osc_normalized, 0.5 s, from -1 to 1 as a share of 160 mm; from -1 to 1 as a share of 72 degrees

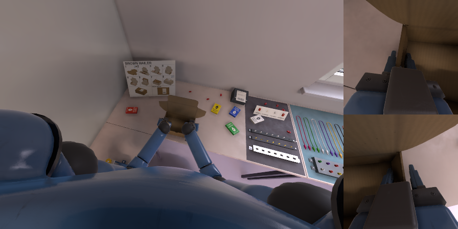R 510 -89 45, 56 -23 -80, -9 -97 22, 45. L 515 141 30, 62 15 -77, -7 -96 -25, 27. Base. Camera 94 11 872, 50 8 -86, 17 -99 0

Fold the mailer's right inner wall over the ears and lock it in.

[0.002, 0.002, -0.001, -0.012, -0.016, 0.006, 0.52, 0.003, -0.001, 0.003, 0.000, 0.000, 0.000, 0.46, 0.000, 0.000, 0.000]
